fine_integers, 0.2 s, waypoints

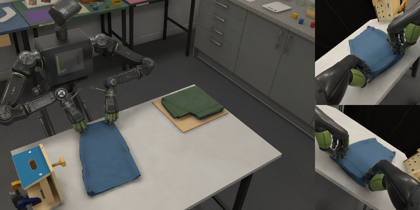R 367 -64 20, 11 19 -98, 99 9 13, 1, tips 16 42 124, 23 54 127, 4 60 124, -12 52 122, -27 53 110. L 385 70 18, 6 -20 -98, -94 33 -12, 0, tips 18 -45 121, 21 -60 125, 4 -59 124, -12 -54 120, -28 -55 109. Base. Camera 1745 -576 1315, -63 47 -62, 56 83 5
36746,-6390,1968,-20583,-22923,-3394,93,1642,4153,12423,2333,5447,12689,377,6046,12351,-1236,5167,12212,-2710,5322,10959,38541,7042,1835,17606,-25037,3033,0,1792,-4535,12085,2138,-5958,12533,367,-5859,12424,-1207,-5413,11989,-2759,-5547,10918,0,0,0

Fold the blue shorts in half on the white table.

36578,-6500,1589,-20580,-22913,-3249,48,1885,7134,10904,1844,3097,11671,391,5722,12237,-1220,5142,12168,-2708,5329,10959,37886,7309,1455,17647,-24963,2834,0,1842,-6325,11135,2036,-4148,11828,469,-5053,12121,-1202,-5361,11969,-2759,-5447,10918,10,-11,2
